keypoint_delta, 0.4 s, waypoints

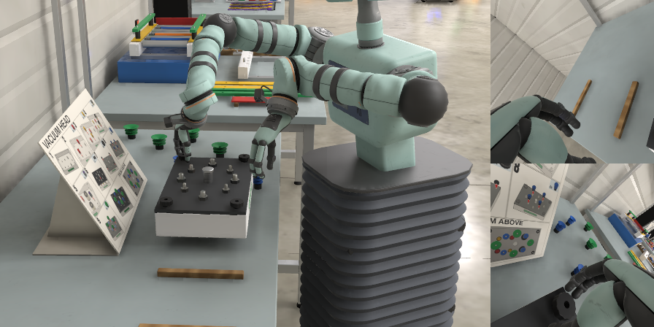R -157 630 1657, 0 100 0, -36 0 93, 42, tips 13 12 104, 20 66 105, 6 67 105. L 39 532 1317, 0 100 0, 47 0 88, 38, tips 13 -14 105, 20 -65 106, 5 -65 105. Base. Camera 750, 0 37 93, 100 0 0

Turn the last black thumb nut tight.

R500500500514500513487500488t500500500i500500500m500500500 L500499502503501502499500494t500500500i500500500m500499500 B500500500
